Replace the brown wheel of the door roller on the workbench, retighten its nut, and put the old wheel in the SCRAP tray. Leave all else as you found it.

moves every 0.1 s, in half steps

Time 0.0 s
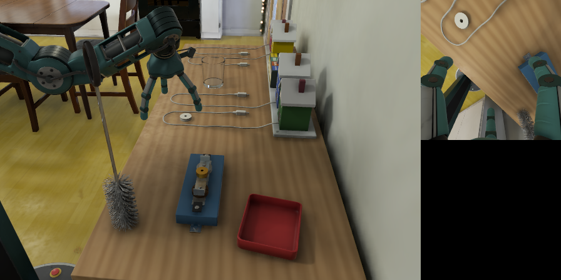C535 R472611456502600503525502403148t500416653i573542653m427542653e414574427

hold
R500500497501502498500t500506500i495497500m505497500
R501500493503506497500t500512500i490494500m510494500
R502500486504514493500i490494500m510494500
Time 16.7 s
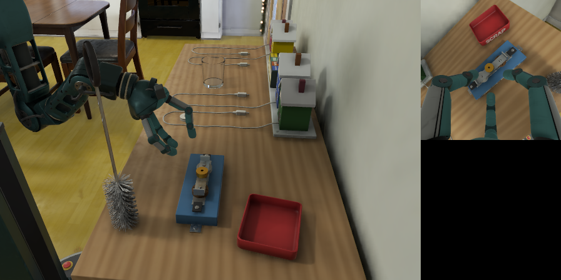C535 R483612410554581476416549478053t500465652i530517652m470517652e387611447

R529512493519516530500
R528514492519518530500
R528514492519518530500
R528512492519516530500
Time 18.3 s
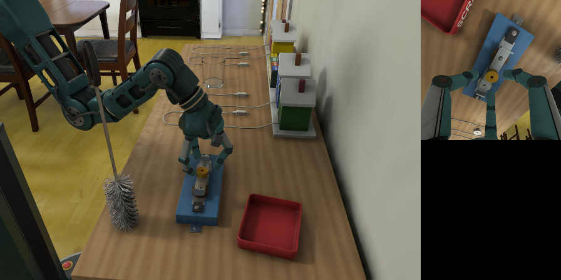C535 R496625407500600500401500515053t500465652i530517652m470517652e425600431

R500500500
hold
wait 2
R500506500t500505500i495497500m505497500
R498512499t500510500i491495500m509495500
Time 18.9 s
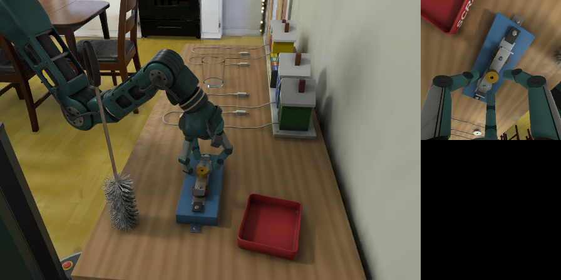C535 R496625407500600500401500515049t500467652i528516652m472516652e425600431

R498518499t500511500i490494500m510494500
R498520499t500511500i490494500m510494500
R498518499t500507498i490494496m510494496
R498514499t500501500i499499500m501499500
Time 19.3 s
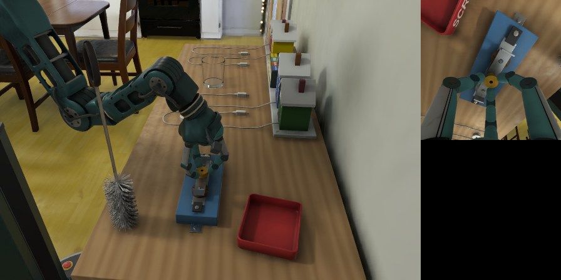C535 R495629407500600500401500515025t500479652i519511652m483510651e424601431

R497510500t500503499i495497498m504498498
Rt500516493i481489490m518490490
R500506500t500527485i468481477m532482477
Rt500532480i463479470m535479471
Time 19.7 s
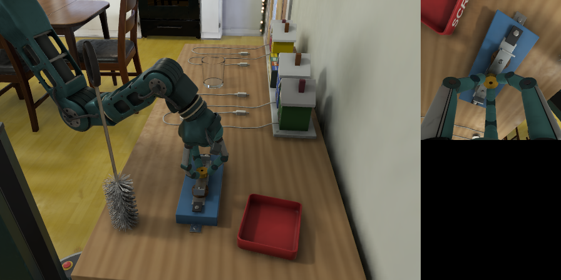C535 R495629407501600500401501515022t500480651i517510651m485509650e423601432

Rt500531481m534480472
R498504499502498501500t500530482m533481473
R498504499502484501500
R498504499500466500500i463478471
